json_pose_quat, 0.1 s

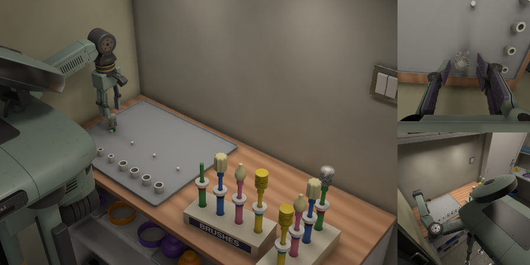R 622 327 102, 0 -1 -100, -100 -9 0, 48. Base. Camera -240 -874 993, 60 56 -57, 67 -74 -2
{"arm": {"position": [0.622, 0.327, 0.102], "rotation": [0.004, 0.738, -0.675, 0.001], "gripper": 0.048}, "base": [0.000, 0.000, 0.000]}

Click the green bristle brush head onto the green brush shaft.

{"arm": {"position": [0.625, 0.336, 0.099], "rotation": [0.000, 0.738, -0.675, 0.000]}}
